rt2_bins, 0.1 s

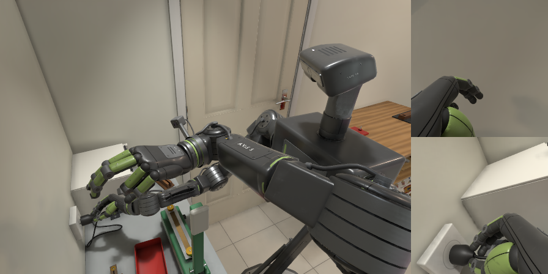R 701 -291 150, 88 8 -47, 9 -100 1, 8, tips 15 34 125, 24 58 125, 6 57 125, -10 40 66, -21 39 59. L 566 47 529, 81 14 -58, -50 -36 -79, 70, tips 15 -4 124, 24 -89 125, 7 -89 125, -10 -40 66, -21 -39 59. Base. Camera 514 378 814, -29 -81 -51, -94 34 -1

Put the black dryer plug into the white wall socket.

0 130 128 128 128 128 128 255 128 130 128 128 127 128 128 127 128 128 128 127 128 128 127 128 128 128 128 128 128 70 128 128 128 128 128 128 128 128 128 128 128 128 128 128 128 128 128 128
